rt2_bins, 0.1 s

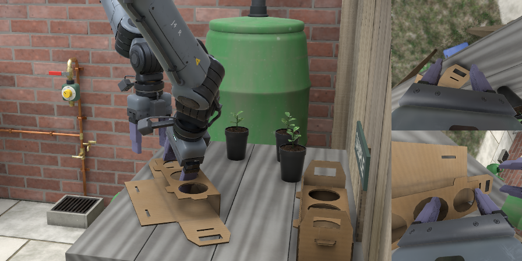R 63 -76 37, -5 50 -87, -6 86 50, 83. L 48 84 50, 0 1 -100, 95 30 0, 66. Base. Camera -243 -1081 439, 31 91 -28, 94 -33 0

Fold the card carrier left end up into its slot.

0 128 128 128 128 128 128 28 128 129 119 127 128 126 76 128 128 128
